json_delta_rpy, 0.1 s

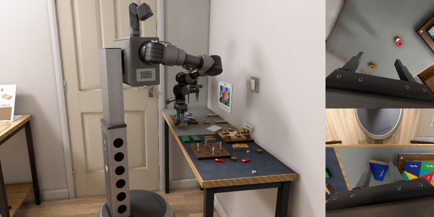R 317 -90 53, 0 0 -100, 8 100 0, 48. L 629 260 94, 0 0 -100, -98 -17 0, 90. Base. Camera -476 -1504 527, 41 88 -23, 90 -43 -1

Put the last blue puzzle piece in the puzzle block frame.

{"right": {"position": {"x": 6.1, "y": 3.7, "z": 5.8}, "rotation": {"roll": -0.1, "pitch": 0.1, "yaw": -3.5}, "grip": 0.39}}
